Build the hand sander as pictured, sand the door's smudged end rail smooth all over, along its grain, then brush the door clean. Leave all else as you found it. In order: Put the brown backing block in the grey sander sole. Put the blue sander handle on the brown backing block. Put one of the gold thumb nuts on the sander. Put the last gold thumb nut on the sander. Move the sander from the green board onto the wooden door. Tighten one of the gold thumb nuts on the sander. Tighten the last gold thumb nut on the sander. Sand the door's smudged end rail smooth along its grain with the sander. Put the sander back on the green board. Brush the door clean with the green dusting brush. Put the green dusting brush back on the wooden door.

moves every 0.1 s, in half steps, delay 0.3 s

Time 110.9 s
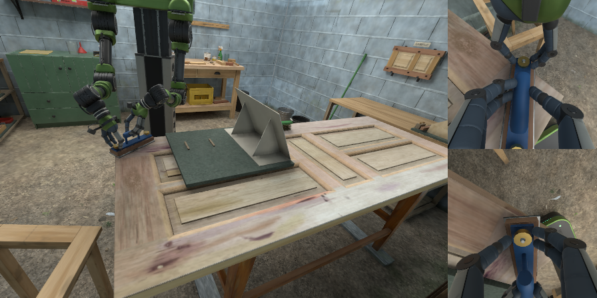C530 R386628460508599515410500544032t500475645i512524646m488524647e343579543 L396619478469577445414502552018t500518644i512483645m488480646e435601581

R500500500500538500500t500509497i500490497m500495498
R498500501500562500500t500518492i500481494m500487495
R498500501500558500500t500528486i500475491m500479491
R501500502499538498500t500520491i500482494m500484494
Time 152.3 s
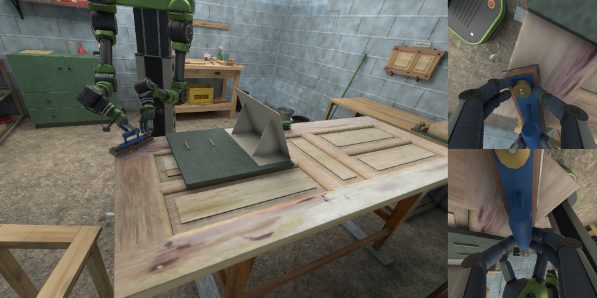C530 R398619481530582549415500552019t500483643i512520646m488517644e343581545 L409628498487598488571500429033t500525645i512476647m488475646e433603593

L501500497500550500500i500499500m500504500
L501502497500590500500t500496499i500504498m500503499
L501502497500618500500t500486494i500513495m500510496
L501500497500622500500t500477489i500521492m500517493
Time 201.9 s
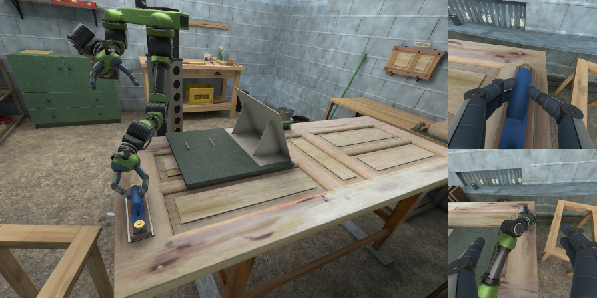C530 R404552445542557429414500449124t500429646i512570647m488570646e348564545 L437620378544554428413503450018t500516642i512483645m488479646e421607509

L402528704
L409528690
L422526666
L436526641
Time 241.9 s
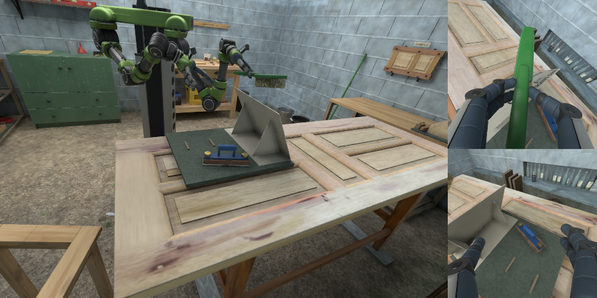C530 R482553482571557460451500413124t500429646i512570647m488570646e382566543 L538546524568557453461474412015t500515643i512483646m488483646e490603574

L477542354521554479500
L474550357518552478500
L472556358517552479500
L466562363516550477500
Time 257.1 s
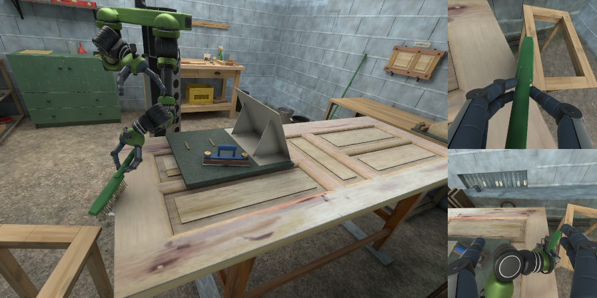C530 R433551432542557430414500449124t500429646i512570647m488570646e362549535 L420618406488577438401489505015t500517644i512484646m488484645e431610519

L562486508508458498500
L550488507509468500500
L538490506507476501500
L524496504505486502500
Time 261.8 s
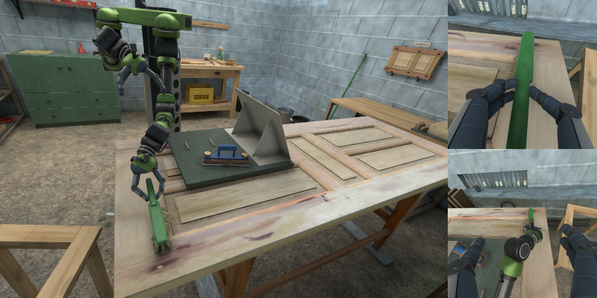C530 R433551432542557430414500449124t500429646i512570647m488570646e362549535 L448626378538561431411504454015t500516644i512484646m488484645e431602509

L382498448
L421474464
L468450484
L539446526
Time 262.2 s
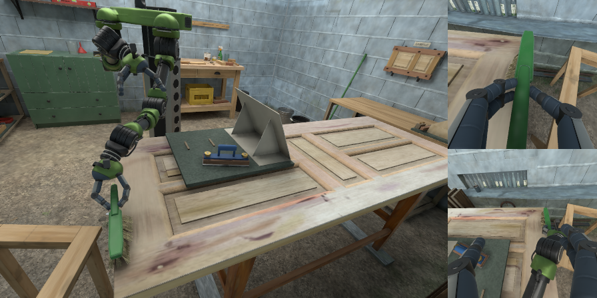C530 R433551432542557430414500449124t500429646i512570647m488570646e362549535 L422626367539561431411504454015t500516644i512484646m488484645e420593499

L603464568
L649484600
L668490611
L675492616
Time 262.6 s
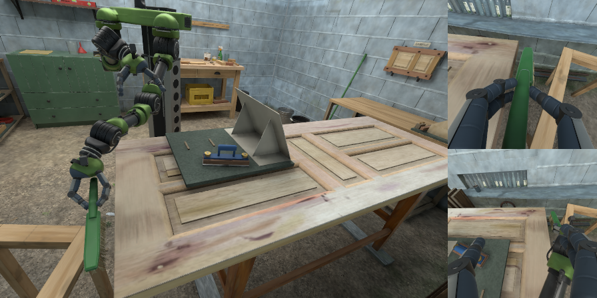C530 R433551432542557430414500449124t500429646i512570647m488570646e362549535 L414620364538562431411504454015t500516644i512483647m488484645e416588496

L674496614t500476488i500522490m500526488
L638518590
L595544555
L547558524
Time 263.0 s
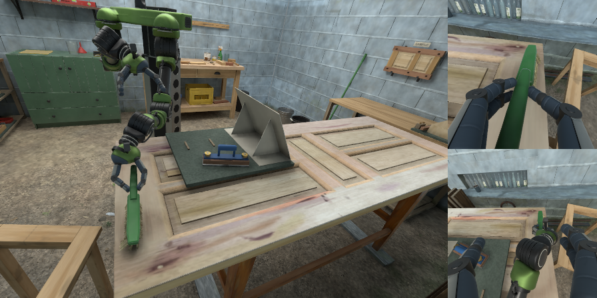C530 R433551432542557430414500449124t500429646i512570647m488570646e362549535 L440617382538561431411503455015t500515643i512482647m488483646e428604511

L519556507
L494540496502498499500
L472522487
L437510470
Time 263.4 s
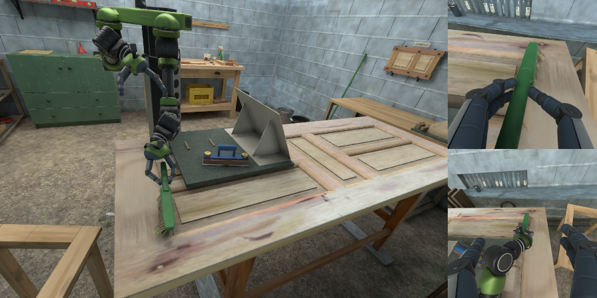C530 R433551432542557430414500449124t500429646i512570647m488570646e362549535 L459622394538561430411503455015t500515643i512483647m488483646e434611521

L403504455503500501500
L373506443
L356506435i500519493m500526487
L348506433
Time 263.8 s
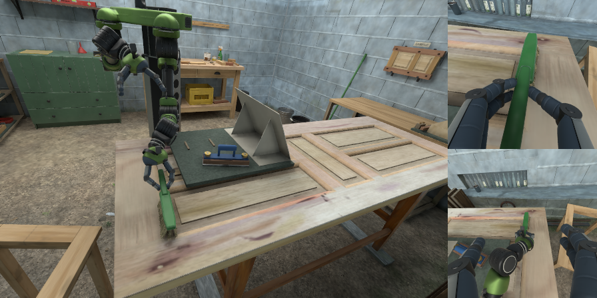C530 R433551432542557430414500449124t500429646i512570647m488570646e362549535 L455626393539561431411504454015t500515643i512483646m488483646e433611521

L348506433
L360506438
L377502446
L413480462
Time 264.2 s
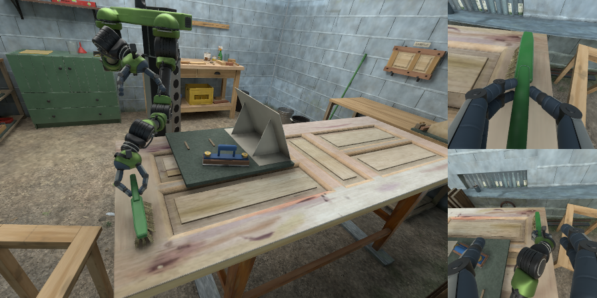C530 R433551432542557430414500449124t500429646i512570647m488570646e362549535 L432626382539561431412504454015t500516644i512484646m488484646e424606513

L455454479
L527444525
L594458577
L644480617
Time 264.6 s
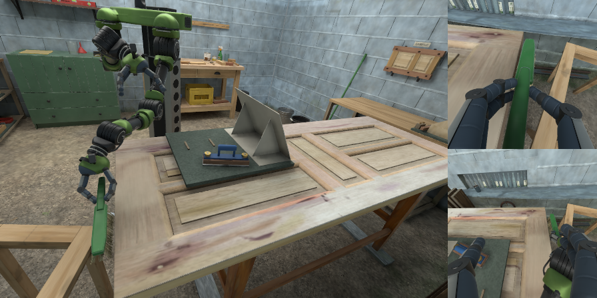C530 R433551432542557430414500449124t500429646i512570647m488570646e362549535 L410626373539562432411505454015t500516644i512483647m488484646e415598504

L664488635
L668492639
L667494638i500516493m500527486
L632518606
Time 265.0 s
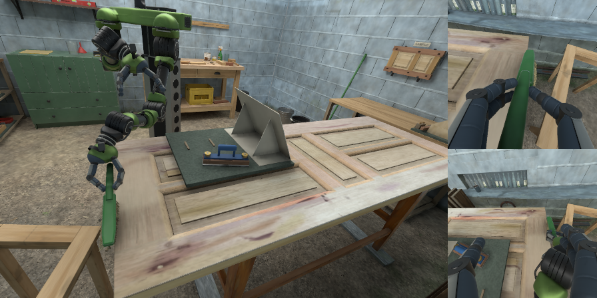C530 R433551432542557430414500449124t500429646i512570647m488570646e362549535 L420618382538562432411504454015t500516644i512484647m488484646e420605512

L590544564
L546548527
L520534508
Lt500478490m500529484
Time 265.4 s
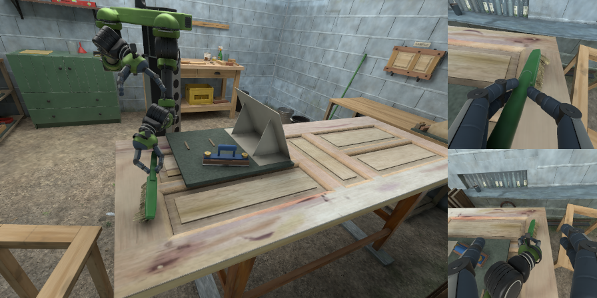C530 R433551432542557430414500449124t500429646i512570647m488570646e362549535 L447617406537562431411503455013t500514642i512486646m488483647e429616530

hold
hold
L503504496
hold
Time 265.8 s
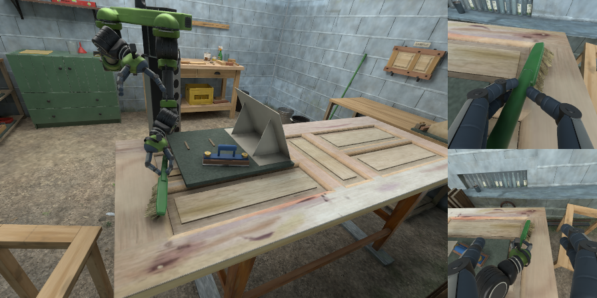C530 R433551432542557430414500449124t500429646i512570647m488570646e362549535 L453623409538561431411503454012t500513642i512485646m488482647e431618535

L503504496t500479491m500530483
L505504496
hold
hold
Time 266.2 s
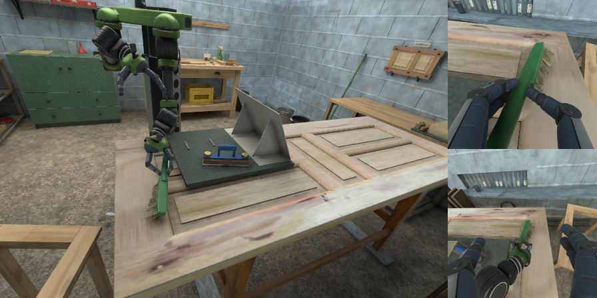C530 R433551432542557430414500449124t500429646i512570647m488570646e362549535 L453623409538561431411503454012t500513642i512485646m488482647e431618535

hold
L501518497
L498530496
L484530490
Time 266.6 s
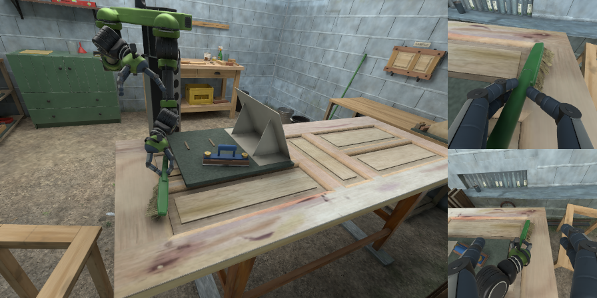C530 R433551432542557430414500449124t500429646i512570647m488570646e362549535 L453623409538561431411503454013t500513642i512485646m488482647e431618535

L465520481
L428512465
L397510451
L367516439
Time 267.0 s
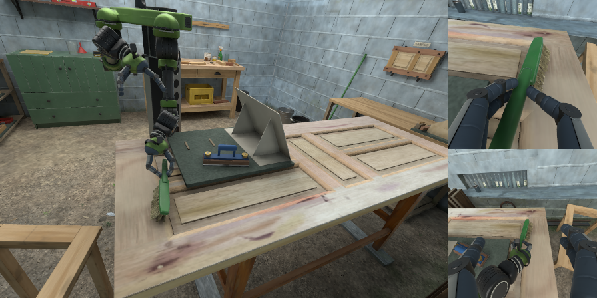C530 R433551432542557430414500449124t500429646i512570647m488570646e362549535 L453625409538561431411503454013t500514642i512485646m488482647e430618535

L353516433
L345514430
L346508432
L357508437i500516495m500530483
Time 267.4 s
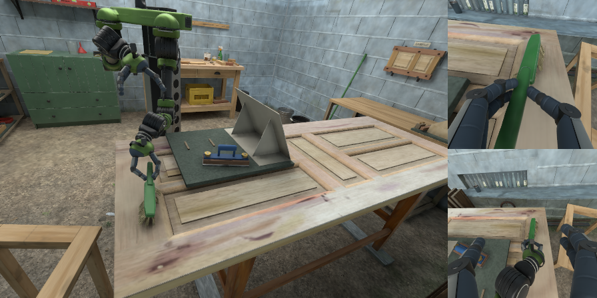C530 R433551432542557430414500449124t500429646i512570647m488570646e362549535 L438625402539561431411504454013t500514643i512485646m488482647e426617530

L378504447
L416478463
L461452488
L538442537i500513493m500527485
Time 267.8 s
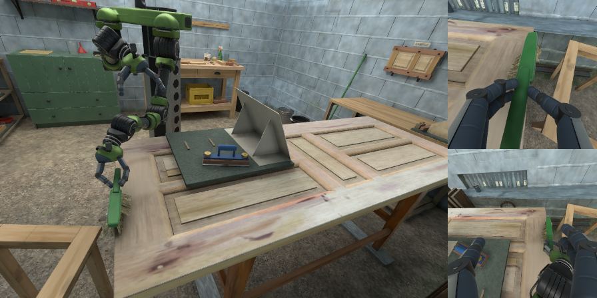C530 R433551432542557430414500449124t500429646i512570647m488570646e362549535 L413626391540561431412505453013t500515644i512485645m488483646e417611520

L602464593i500506496m500529483
L648484629
L660490641
L664492646
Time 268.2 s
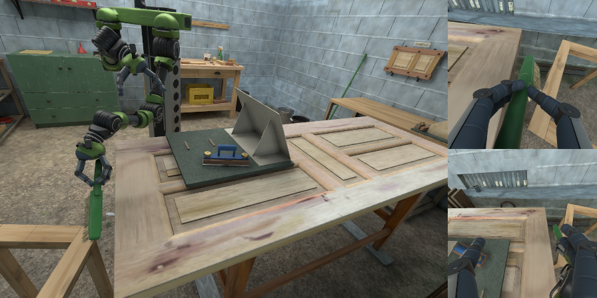C530 R433551432542557430414500449124t500429646i512570647m488570646e362549535 L404620388538562432411504454007t500514644i512496643m488483646e413608516

L656500638i500505498m500532482
L621524602
L578552558
L540562523
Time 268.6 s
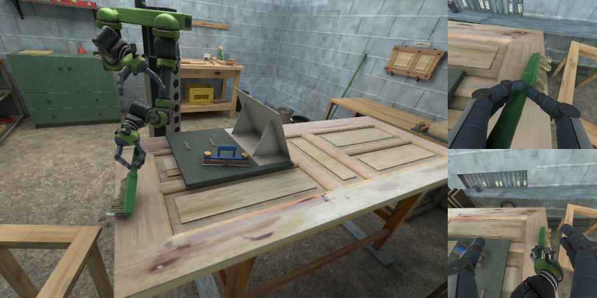C530 R433551432542557430414500449124t500429646i512570647m488570646e362549535 L429617412537562430411503455007t500513643i512495642m488482646e423619536

L513558505
L489538492
L465526481i500505500m500532481
L431514466
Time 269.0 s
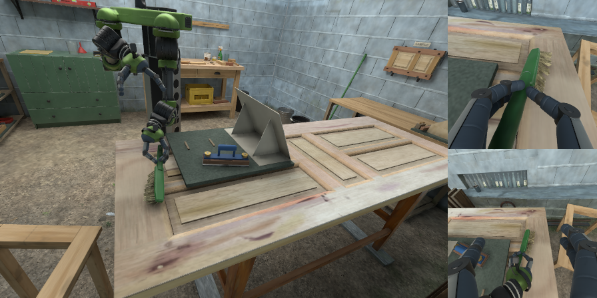C530 R433551432542557430414500449124t500429646i512570647m488570646e362549535 L446622425537561430411503455007t500513643i512495641m488482646e427623549

L397510451t500479490i500503501
L370510440
L353510433
L343510431t500477488
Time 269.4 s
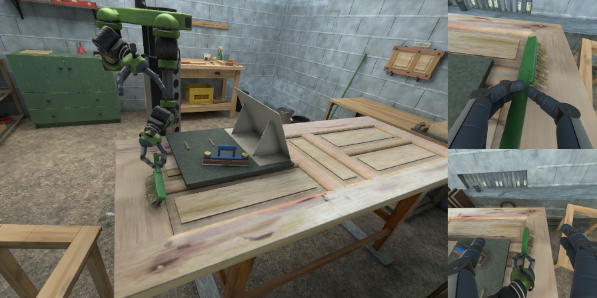C530 R433551432542557430414500449124t500429646i512570647m488570646e362549535 L441626423538561430411503454008t500514643i512495640m488482646e425623549

L343510431
L355510438
L378506447t500476487i500501502
L416480463
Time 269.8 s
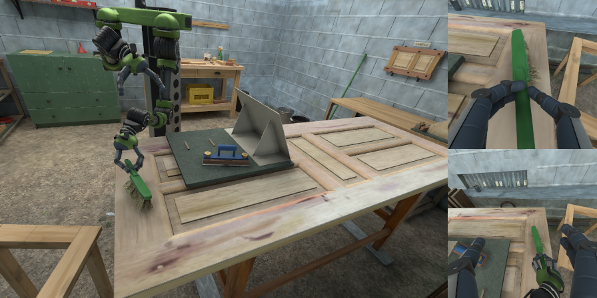C530 R433551432542557430414500449124t500429646i512570647m488570646e362549535 L418626413539561431412504453008t500515644i512496640m488485644e420620540

L463452487
L536450538
L601466591t500478490i500507496m500527486
L646484630
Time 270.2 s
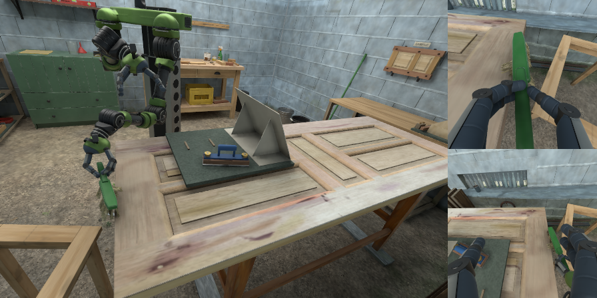C530 R433551432542557430414500449124t500429646i512570647m488570646e362549535 L396625404539561431411505454007t500515644i512497641m488484644e412615529

L662488645
L663490648t500483492i500502498m500532482
L655498639
L619524601t500486494i500501499
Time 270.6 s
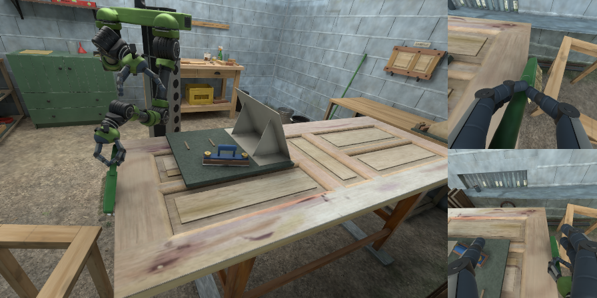C530 R433551432542557430414500449124t500429646i512570647m488570646e362549535 L408618415537562431411503455003t500511642i512501640m488480647e417620538

L576548557
L539558521
L516554506
L506536499t500484492i500499501m500534481
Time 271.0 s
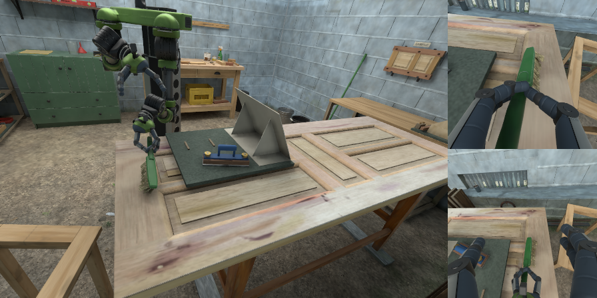C530 R433551432542557430414500449124t500429646i512570647m488570646e362549535 L434618440537562430411503455003t500511642i512501639m488480646e424625561

hold
hold
hold
hold
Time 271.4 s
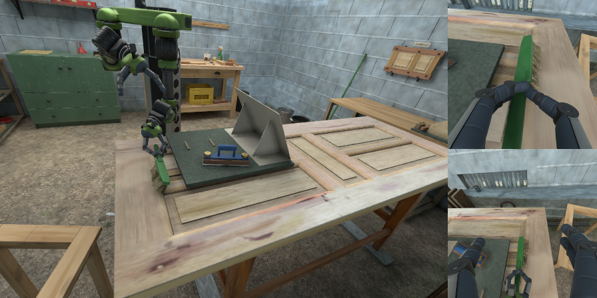C530 R433551432542557430414500449124t500429646i512570647m488570646e362549535 L439625443538561430411504454003t500511642i512502638m488480646e423626567

L483512488
L463512478
L427512464
L395516448
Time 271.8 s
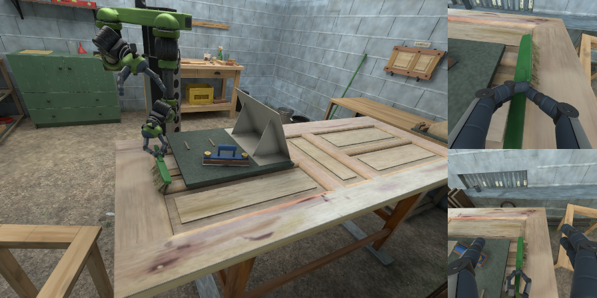C530 R433551432542557430414500449124t500429646i512570647m488570646e362549535 L439625443538561431411504454003t500511642i512502638m488480646e423626567

L367516435
L352510431
L347504433
L347502435
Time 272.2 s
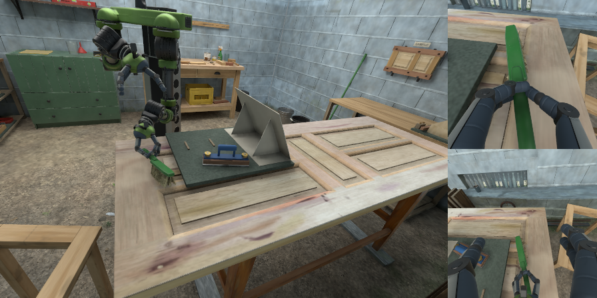C530 R433551433542557430414500449124t500429646i512570647m488570646e362549535 L429626439539561431411504454003t500512643i512503638m488482644e423625563

L360502438t500481491i500499501m500531484
L381498446
L421474464
L465450488
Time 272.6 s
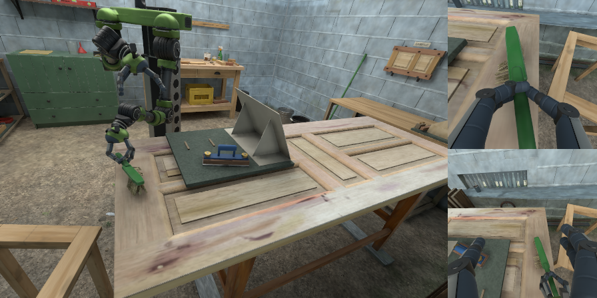C530 R433551432542557430414500449124t500429646i512570647m488570646e362549535 L404627427539562432412505454003t500513643i512502638m488482644e417623550

L533450537499494503500i500500499
L594466586498488501500
L634484623500482500500
L647490636500480500500
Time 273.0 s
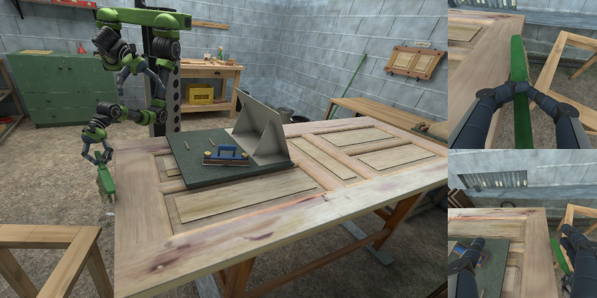C530 R433551432542557430414500449124t500429646i512570647m488570646e362549535 L387623420539562432411505454003t500513644i512502639m488482644e411620540

L648492638500480500500t500485493
L642498632501480497500
L609522594501484497500t500487495i500501500
L572546554t500483493i500502500m500534482
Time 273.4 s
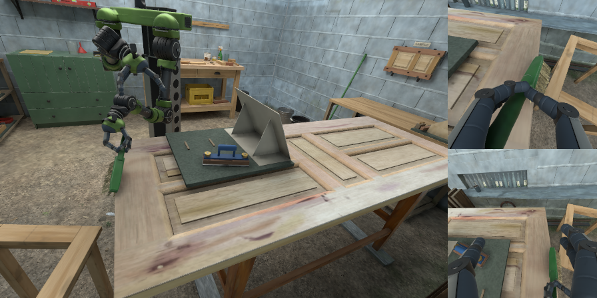C530 R433551432542557430414500449124t500429646i512570647m488570646e362549535 L406618438543562434415503447003t500510641i512502638m488478647e418624556

L535558519
L512554503504498498500
L487534491t500480491i500502500
L462524480
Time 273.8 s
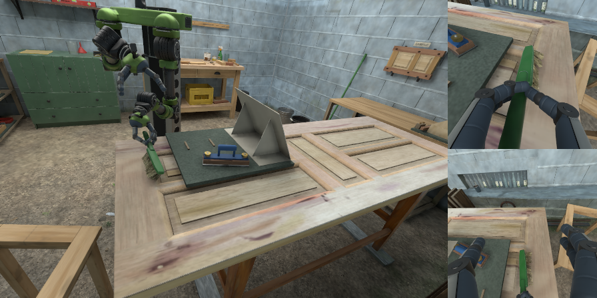C530 R433551432542557430414500449124t500429646i512570647m488570646e362549535 L426620457549561438420503440003t500511643i512502638m488481646e424625577

L426522460i500501500m500534482
L393522442
L364520432t500476485m500526491
L346508427501500502500
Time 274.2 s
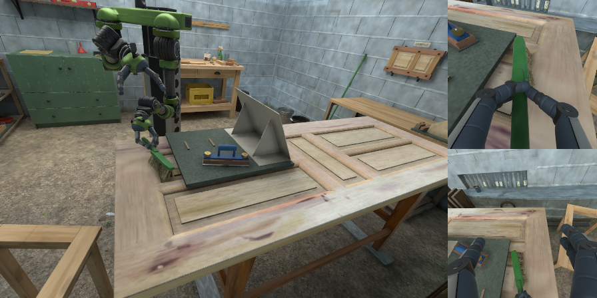C530 R433551433542557430414500449124t500429646i512570647m488570646e362549535 L425624457550561438421504439002t500512644i512503638m488481645e424625579

L336502430
L338502429t500477487i500501500m500529489
L352502435m500531487
L376498444
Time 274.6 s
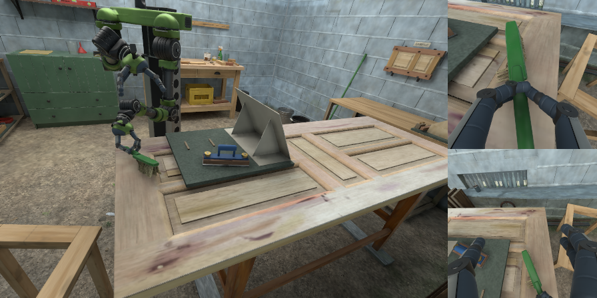C530 R433551432542557430414500449124t500429646i512570647m488570646e362549535 L405627447551561439421505439002t500511643i512504638m488480646e420626564

L418474463
L465448488t500480489
L539448541503502496500
L604462592505502491500
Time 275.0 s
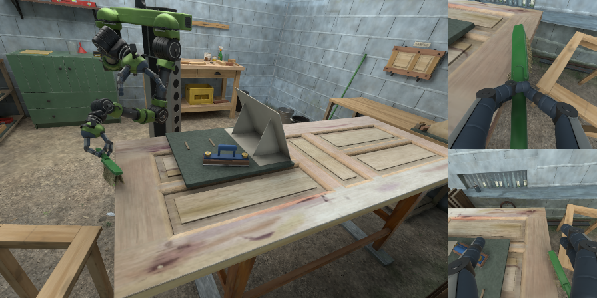C530 R433551432542557430414500449124t500429646i512570647m488570646e362549535 L379627436551562440421505439001t500510642i512503638m488479647e408622548

L648482629507502488500
L663488642508500485500t500481490
L668492644509498482500t500484493m500534484
L660498637512496483500t500485494m500534484
